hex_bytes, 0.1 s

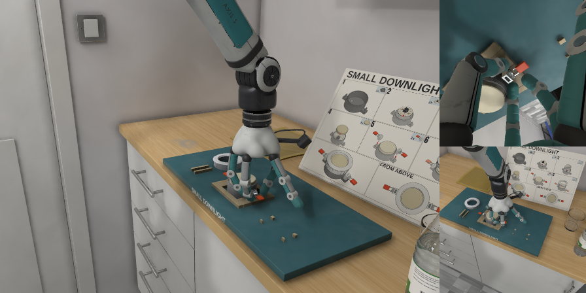R 81 380 742, 2 100 -4, -90 0 -44, 26, tips 0 -21 147, 107 -35 134, 12 17 147, -12 17 147, -107 -35 134. Camera 426, 0 35 94, 100 -1 0

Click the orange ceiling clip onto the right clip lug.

7FF80E7CA800800800D558008008008008008008008008008008008007ED7FB7EB
